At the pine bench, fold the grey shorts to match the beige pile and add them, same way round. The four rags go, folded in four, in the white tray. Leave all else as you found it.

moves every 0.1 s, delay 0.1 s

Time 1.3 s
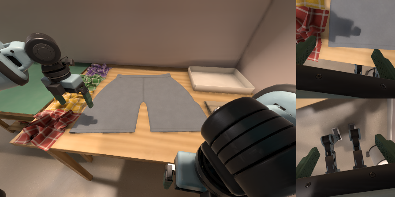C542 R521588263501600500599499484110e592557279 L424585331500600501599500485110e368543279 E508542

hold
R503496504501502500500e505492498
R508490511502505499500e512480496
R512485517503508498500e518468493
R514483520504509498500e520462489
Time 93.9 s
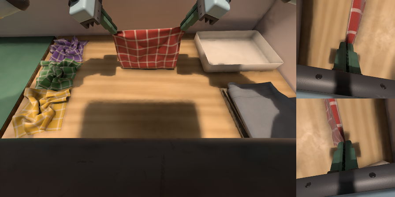C562 R524562343466589531500467595002e606527284 L467561343535589530500532405002e385534287 E500562

R502517478 L499517477499500501500
R501517477 L499516477
R501517477499500499500 L499516476498500500500
R501517477 L499516476
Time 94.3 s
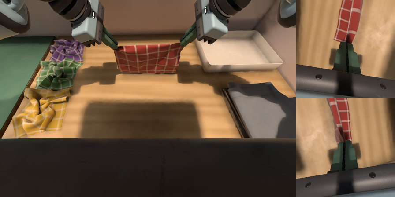C562 R524570332465589529500469595002e612531280 L467570332534589529500531405002e380539283 E500562

R501517477499500499500e508502493 L499516477498500500500
R502517477498501500500 L499517477498500501500e491503493
R501516476497501500500 L499516476497500501500
R501517476496500499500 L499515476497500501500
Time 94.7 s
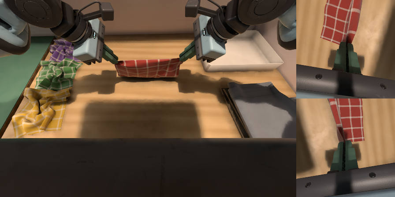C562 R524576323465590528500471596002e614532278 L467576323535590527500529404002e377540281 E500562

R501517476496500499500 L499517475496500500500
R501517476496500499500 L499516475496500500500
R501516475496500500500 L498515475496500501500
R501515475496500500500 L499514475496500501500
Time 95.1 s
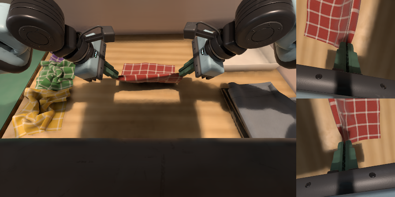C562 R524584312466591522500477597002e617536276 L467583312535591522500523403002e374544278 E500562

R502515474496500499500 L499514474496500500500
R501514474496500499500 L499514474496500500500
R501514474496500499500 L498513474496500501500
R502513476496500499500e503502497 L499512476496500501500e497501497
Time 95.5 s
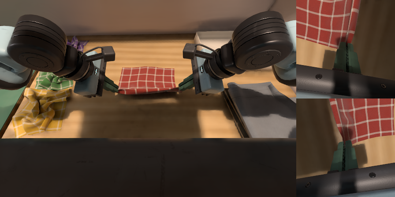C562 R524590301465592517500482598002e619539275 L467589301535592517500518402002e372547276 E500562

R502508484 L499508484
hold
hold
hold
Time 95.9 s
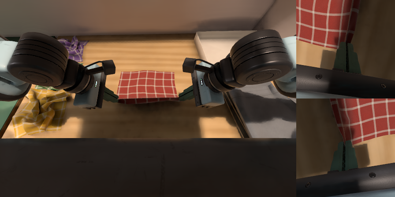C562 R524593295466593514500485599002e619539274 L467592295535593514500515401002e372547275 E500562

hold
R501495508496500500500 L499494508496500501500
R500489517492500500500 L498489516492500501500
R500488521490500499500 L499488521490500501500
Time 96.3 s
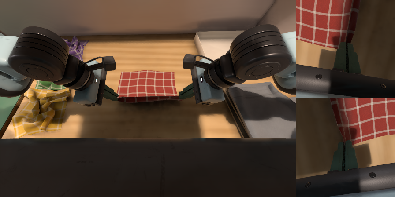C562 R524591297465593511500489599002e619539275 L467590298535593511500511401002e372547276 E500562

R501489521490500499500 L499490521490500500500
R501492520490500500500 L499493521490500500500
R500495521491500500500 L499496521491500501500
R500498522492500500500 L499498522492500501500
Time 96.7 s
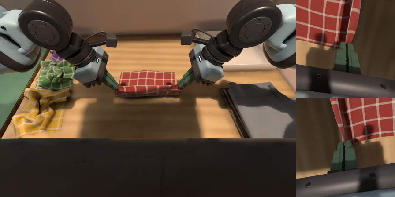C562 R524587307465594495500505600002e614538279 L466586308535594495499495400002e377545281 E500562

R501500523494500500500e488500510 L499501523494500501500
R501505524496500499500e488500510 L499505523496500501500
R501509524497501499500e489503509 L499509523497500500500
R501512523498501500500e490507508 L499512523498500500500
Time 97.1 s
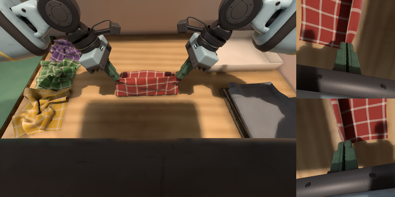C562 R524588316466593489500512599002e610538282 L466587316534593489499488401002e381546284 E500562

R501514522498500500500e491506507 L500514523499500501500
R501516522 L500517521
R501517521501500499500 L499518520501500500500
R501519519504500499500 L499519519503500500500e506505503
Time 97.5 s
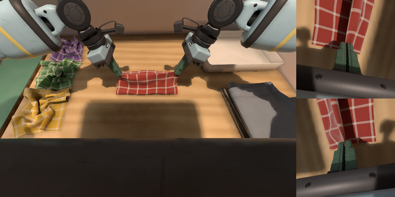C562 R524594325465593487500514599002e606541286 L466594325534593487499486401002e385549287 E500562

R501521518505500500500 L499520518505500500500e504504502
R501522517506501500500 L500522516506500501500
R501523514505501499500 L500523513506499501500
R501514509504500499500 L499514508
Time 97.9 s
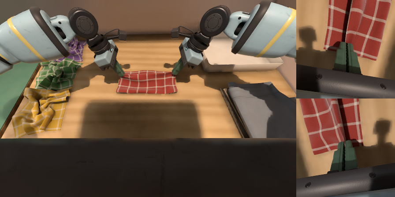C562 R524604332465594493500507600002e603545287 L466603332534594493499493400002e388552288 E500562

L499505503501500500500
hold
hold
L499502500
R501500501500500500510 L499502500500500500510
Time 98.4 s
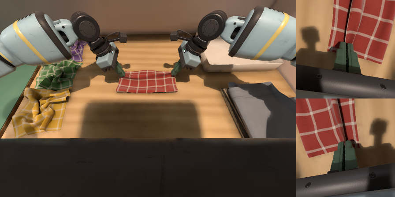C562 R524606333466594495500505600002e603547288 L466605334534594495500495400002e388553288 E500562

R501500501501500500509 L499502501501500500509
R500499501502500500518 L500501501502500500513
R500499501502500500500 L501499501503500500500
R500499502502500500522 L500499501502500500515
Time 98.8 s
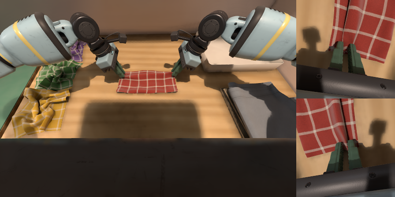C562 R524606334466594497500504600011e603546287 L466605334534594496500496400018e388553287 E500562

R500500502502500500500 L500500502502500500500
R500497502502500500500 L500498502502500500500
R502482502 L500490502
R504466502501501500509 L500481502
